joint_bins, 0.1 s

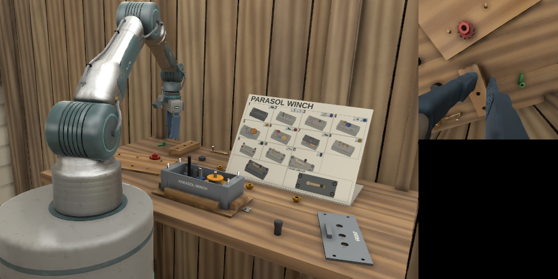R joints -33 48 75 1 56 55, 592 371 75, 1 2 -100, 38 93 2, 22. Torso joints 169. Base. Camera -350 -740 465, 70 67 -27, 70 -72 4

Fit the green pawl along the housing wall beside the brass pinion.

124 140 107 129 138 114 63 128 128 128 128
